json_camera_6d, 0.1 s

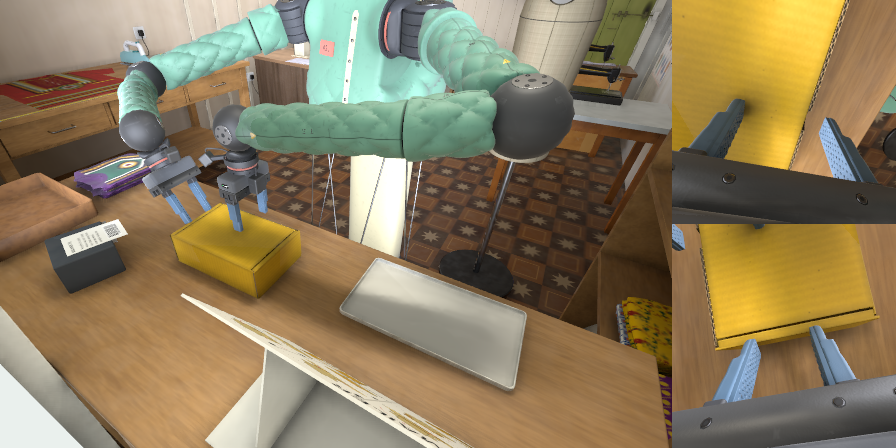R -331 -29 818, 44 84 30, -49 51 -71, 50. L -196 -18 795, -1 81 58, 49 -51 71, 75. Base. Camera 1390, 0 -81 -59
{"right": {"position": [-0.331, -0.029, 0.818], "rotation": [0.754, -0.169, -0.635, -0.485, 0.509, -0.711], "gripper": 0.050}, "left": {"position": [-0.196, -0.018, 0.795], "rotation": [-0.871, -0.293, 0.395, 0.491, -0.506, 0.709], "gripper": 0.075}, "base": [0.000, 0.000, 0.000]}

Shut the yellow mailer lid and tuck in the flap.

{"right": {"position": [-0.330, -0.022, 0.823], "rotation": [0.758, -0.156, -0.633, -0.486, 0.512, -0.709], "gripper": 0.050}, "left": {"position": [-0.195, -0.013, 0.800], "rotation": [-0.871, -0.293, 0.394, 0.491, -0.508, 0.708], "gripper": 0.075}, "base": [0.000, 0.000, 0.000]}
